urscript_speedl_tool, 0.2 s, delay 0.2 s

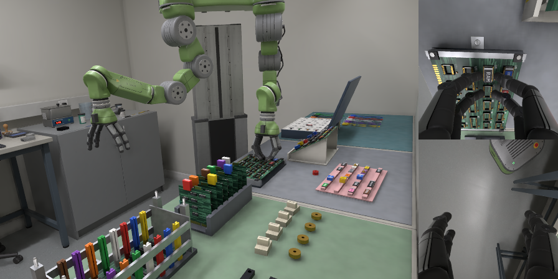R -400 285 1060, 0 100 0, 92 0 -38, 126, tips 18 -74 147, 18 74 147, -18 74 147, -18 -74 147. L 204 384 1118, -7 99 -11, 83 0 -55, 19, tips 18 17 146, 18 -18 146, -18 -14 145, -18 13 145. Base. Camera 425, -2 26 97, 100 6 0

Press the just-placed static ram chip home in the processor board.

speedl(in_tool([0.000, 0.000, 0.000, 0.00, 0.00, 0.00]), a=5) # right
rq_move(0) # right
set_thumb([0.000, 0.000, 0.000]) # right
set_index([0.000, 0.000, 0.000]) # right
set_middle([0.000, 0.000, 0.000]) # right
set_ring([0.000, 0.000, 0.000]) # right
speedl(in_tool([-0.006, 0.000, -0.039, 0.00, 0.00, 0.00]), a=5) # left
rq_move(220) # left
set_thumb([0.000, -0.020, 0.002]) # left
set_index([0.000, 0.018, 0.002]) # left
set_middle([0.000, -0.001, 0.008]) # left
set_ring([0.000, 0.006, 0.010]) # left
set_base([0.000, 0.000, 0.00])
